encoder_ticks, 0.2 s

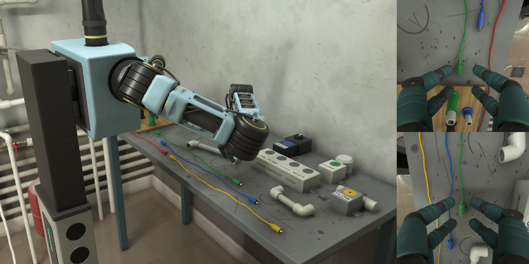R joints 53 47 -65 110 -110 91 -124, 426 -155 944, -3 10 -99, 100 2 -2, 20, tips 19 -18 130, 19 18 129, -19 17 129, -19 -17 129. L joints 44 72 -53 107 -102 89 -145, 421 349 953, -5 -2 -100, -100 -6 5, 27, tips 19 22 131, 19 -22 132, -19 -22 132, -19 22 132. Torso joints 775. Base. Camera -329 -1056 1511, 52 77 -38, 82 -57 -2
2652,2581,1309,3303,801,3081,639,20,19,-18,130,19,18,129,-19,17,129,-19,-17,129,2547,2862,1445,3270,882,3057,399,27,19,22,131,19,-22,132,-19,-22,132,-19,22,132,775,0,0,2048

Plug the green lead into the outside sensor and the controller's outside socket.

2640,2561,1259,3298,719,3083,674,0,19,-5,126,19,-1,122,-19,-2,122,-19,2,122,2509,2850,1415,3268,821,2984,354,5,19,9,126,19,-4,125,-19,-4,125,-19,4,125,776,0,0,2048
